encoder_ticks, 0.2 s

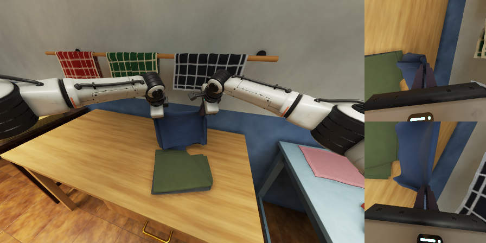R joints 95 19 -87 65 67 -66 -48, 731 -102 1085, 62 8 -78, 77 10 63, 6. L joints 106 17 -104 72 71 -68 -21, 702 113 1084, 63 9 -77, 77 11 63, 7. Torso joints 397. Base. Head 0 32. Camera 160 0 1388, 85 0 -53, 0 -100 0
3132,2265,1063,2782,2813,1292,1504,6,3252,2246,863,2868,2857,1269,1805,7,397,0,0,2048,2047,2413

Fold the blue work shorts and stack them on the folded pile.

3119,2256,1060,2762,2777,1336,1509,6,3241,2239,855,2851,2817,1297,1815,5,397,0,0,2048,2047,2413
